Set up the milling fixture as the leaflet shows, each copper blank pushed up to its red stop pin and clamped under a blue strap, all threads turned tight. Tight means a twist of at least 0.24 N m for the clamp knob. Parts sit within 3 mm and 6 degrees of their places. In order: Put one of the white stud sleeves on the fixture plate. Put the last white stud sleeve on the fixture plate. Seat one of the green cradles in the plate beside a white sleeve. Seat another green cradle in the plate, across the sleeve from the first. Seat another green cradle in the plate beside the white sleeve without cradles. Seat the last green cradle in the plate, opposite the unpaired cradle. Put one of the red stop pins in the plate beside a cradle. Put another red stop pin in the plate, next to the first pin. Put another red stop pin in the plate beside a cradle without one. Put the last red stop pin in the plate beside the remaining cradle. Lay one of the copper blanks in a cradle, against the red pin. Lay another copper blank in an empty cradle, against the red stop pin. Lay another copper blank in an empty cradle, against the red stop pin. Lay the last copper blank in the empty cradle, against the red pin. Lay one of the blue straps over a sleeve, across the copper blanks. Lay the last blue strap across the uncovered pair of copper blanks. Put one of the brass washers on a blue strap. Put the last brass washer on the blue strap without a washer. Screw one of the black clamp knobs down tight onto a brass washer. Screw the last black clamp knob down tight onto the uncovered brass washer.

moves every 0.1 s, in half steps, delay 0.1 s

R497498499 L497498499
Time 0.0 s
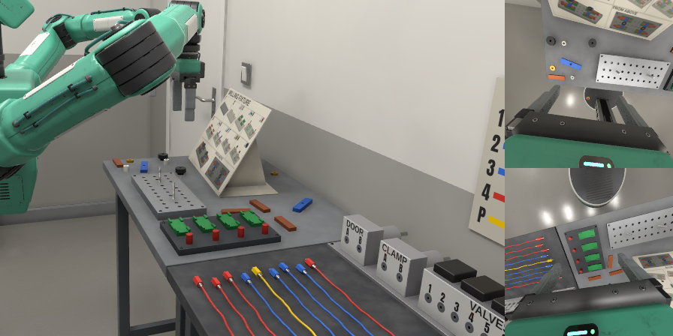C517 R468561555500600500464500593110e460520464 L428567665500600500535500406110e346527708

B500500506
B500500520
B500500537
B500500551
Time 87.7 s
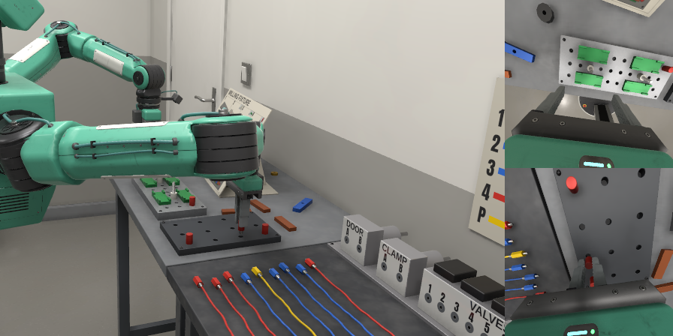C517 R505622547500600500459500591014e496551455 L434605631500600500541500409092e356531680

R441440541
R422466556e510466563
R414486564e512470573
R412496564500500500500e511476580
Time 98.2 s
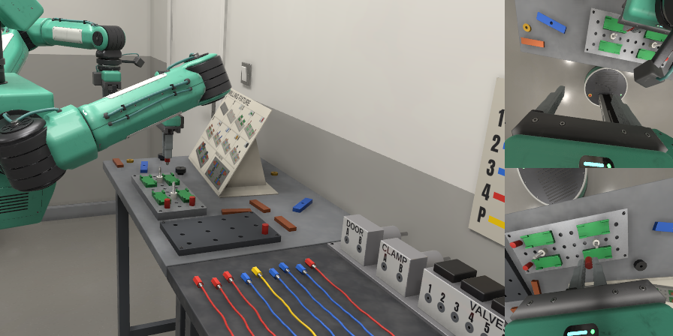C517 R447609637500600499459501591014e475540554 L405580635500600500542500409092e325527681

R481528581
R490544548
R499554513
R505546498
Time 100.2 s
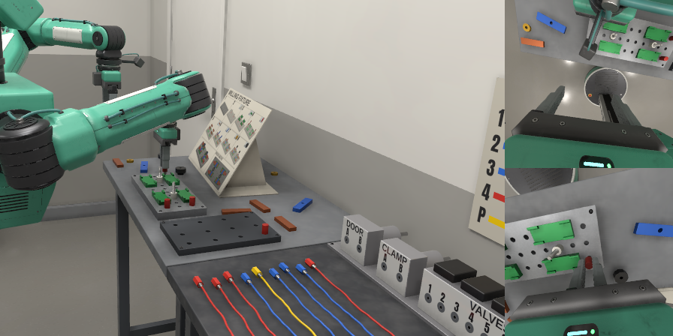C517 R444623652501600500459500591014e469550564 L405580635500600500542500409092e325527681

R504502500
R504506500
R501508497
R501508497
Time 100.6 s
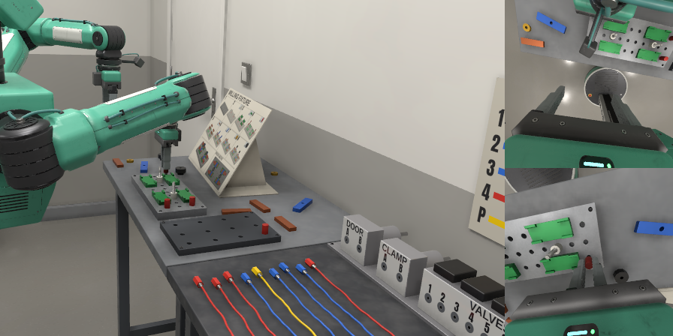C517 R444625652501600500459500591014e469551564 L405580635500600500542500409092e325527681

R501508497
R500508496
R500510496
R501506497
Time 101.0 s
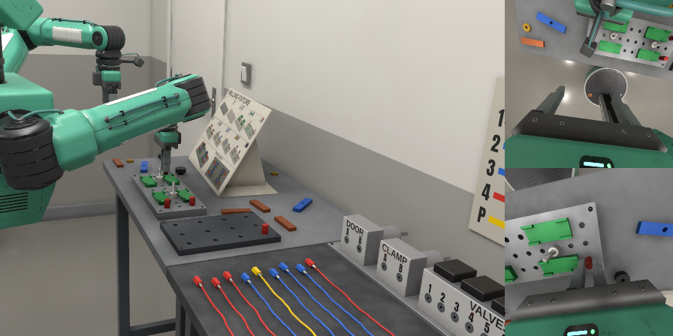C517 R444627652500600500459500591014e469552564 L405580635500600500542500409092e325527681

R501502497500500500500
hold
hold
R501500497500500500512
R501498497
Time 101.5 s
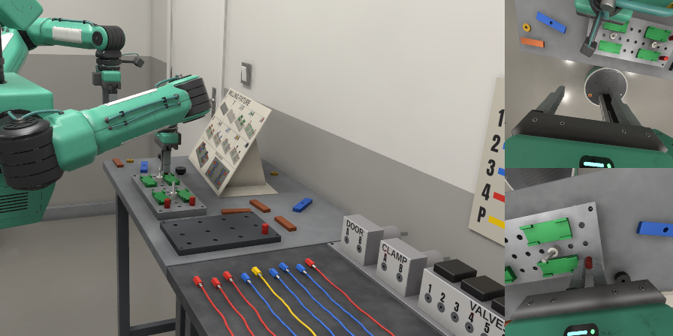C517 R444627652500600500459500591014e469552564 L405580635500600500542500409092e325527681

hold
R498496496
hold
hold
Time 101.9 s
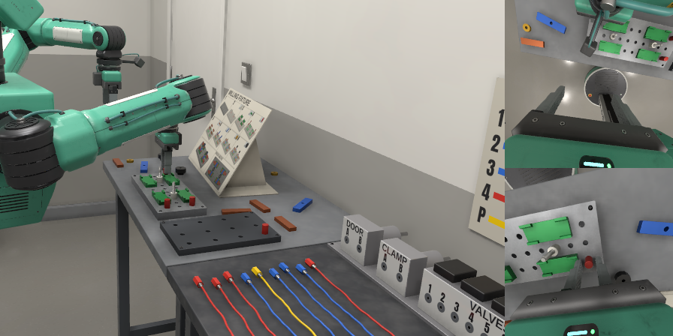C517 R444627652500600500459500591026e469552564 L405580635500600500542500409092e325527681

hold
hold
R502470495 L499466498
R506442489500500500510 L499432498
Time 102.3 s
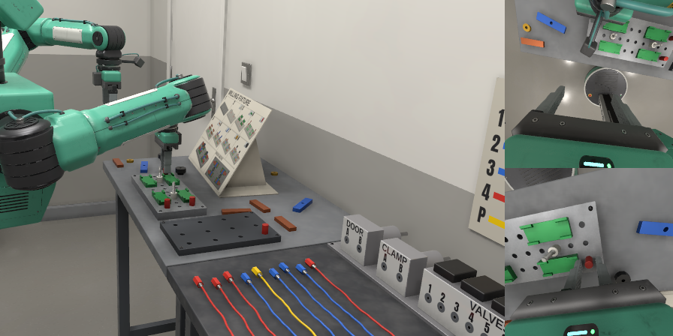C517 R445625652500600500459500591026e469551564 L405577635500600500542500409092e324527681

R519430468 L500412496
R533436446e534458452 L499408494e501468482
R548458429e546464436 L500420496e499470483
R556480419 L501440497e501480488
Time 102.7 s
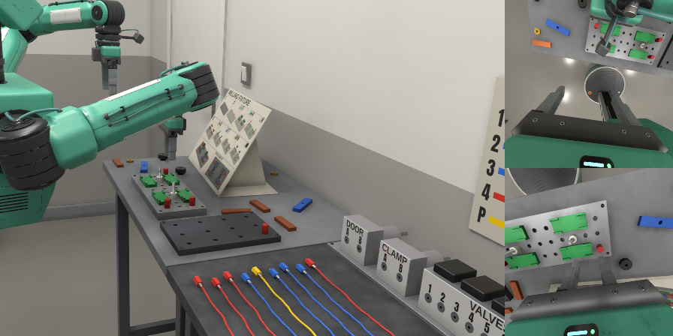C517 R451612642500600500459500591036e476542553 L405559635500600500542500409092e324520677

R559494415 L501468497
R559498415 L499488498
R556498414
R556498414
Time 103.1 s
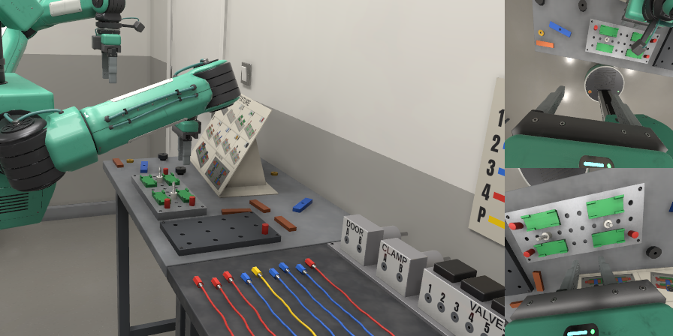C517 R463611626500600500459500591036e486540540 L405555635500600500542500409092e324519676

R558498413e536494417
R560498413e531494417
R558498413e529500415
R556500414e526508414
